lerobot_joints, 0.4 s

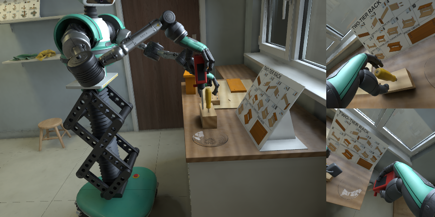R joints 51 61 -32 110 54 -82 37, 532 -300 1082, 3 2 -100, 100 -6 3, 24, tips -3 28 121, 21 57 123, 6 77 125, -13 80 121, -27 72 109. L joints 65 -1 -73 66 18 -85 77, 577 -66 909, 3 4 -100, -96 -26 -3, 52, tips 15 -13 124, 24 -81 125, 6 -80 125, -10 -40 65, -21 -39 59. Torso joints 313. Base. Camera 511 -1233 1291, -13 92 -36, 99 11 -9
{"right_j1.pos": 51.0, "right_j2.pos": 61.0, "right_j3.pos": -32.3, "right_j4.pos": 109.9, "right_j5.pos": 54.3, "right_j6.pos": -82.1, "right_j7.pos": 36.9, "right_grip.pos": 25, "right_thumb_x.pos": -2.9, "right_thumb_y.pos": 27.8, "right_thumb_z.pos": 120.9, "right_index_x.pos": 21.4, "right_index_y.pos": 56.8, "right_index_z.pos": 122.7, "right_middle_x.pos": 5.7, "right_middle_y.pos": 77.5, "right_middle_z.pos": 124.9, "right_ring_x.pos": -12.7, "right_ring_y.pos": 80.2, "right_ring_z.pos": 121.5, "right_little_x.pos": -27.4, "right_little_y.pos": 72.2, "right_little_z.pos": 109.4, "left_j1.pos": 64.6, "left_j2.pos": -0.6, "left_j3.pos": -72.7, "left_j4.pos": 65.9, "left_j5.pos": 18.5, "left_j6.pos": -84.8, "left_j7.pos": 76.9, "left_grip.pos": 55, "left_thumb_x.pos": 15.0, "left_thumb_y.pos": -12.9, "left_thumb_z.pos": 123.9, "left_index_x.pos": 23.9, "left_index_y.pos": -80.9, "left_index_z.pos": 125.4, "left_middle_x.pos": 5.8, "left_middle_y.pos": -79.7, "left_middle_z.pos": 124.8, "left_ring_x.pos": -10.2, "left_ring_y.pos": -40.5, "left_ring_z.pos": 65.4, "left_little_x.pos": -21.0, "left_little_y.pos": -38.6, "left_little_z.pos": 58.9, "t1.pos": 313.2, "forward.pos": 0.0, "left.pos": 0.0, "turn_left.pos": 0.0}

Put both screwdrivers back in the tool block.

{"right_j1.pos": 51.1, "right_j2.pos": 61.0, "right_j3.pos": -32.3, "right_j4.pos": 110.0, "right_j5.pos": 54.3, "right_j6.pos": -82.3, "right_j7.pos": 36.9, "right_grip.pos": 9, "right_thumb_x.pos": 10.0, "right_thumb_y.pos": 67.0, "right_thumb_z.pos": 104.6, "right_index_x.pos": 20.4, "right_index_y.pos": 54.9, "right_index_z.pos": 122.1, "right_middle_x.pos": 4.3, "right_middle_y.pos": 50.8, "right_middle_z.pos": 113.8, "right_ring_x.pos": -11.7, "right_ring_y.pos": 71.0, "right_ring_z.pos": 119.7, "right_little_x.pos": -16.3, "right_little_y.pos": 76.2, "right_little_z.pos": 107.4, "left_j1.pos": 67.9, "left_j2.pos": -0.1, "left_j3.pos": -69.4, "left_j4.pos": 69.8, "left_j5.pos": 20.3, "left_j6.pos": -90.5, "left_j7.pos": 74.4, "left_grip.pos": 55, "left_thumb_x.pos": 15.1, "left_thumb_y.pos": -13.0, "left_thumb_z.pos": 124.0, "left_index_x.pos": 23.9, "left_index_y.pos": -81.6, "left_index_z.pos": 124.9, "left_middle_x.pos": 5.8, "left_middle_y.pos": -79.8, "left_middle_z.pos": 124.8, "left_ring_x.pos": -10.3, "left_ring_y.pos": -41.0, "left_ring_z.pos": 65.1, "left_little_x.pos": -21.0, "left_little_y.pos": -38.6, "left_little_z.pos": 59.9, "t1.pos": 313.3, "forward.pos": 0.1, "left.pos": 0.0, "turn_left.pos": 0.0}
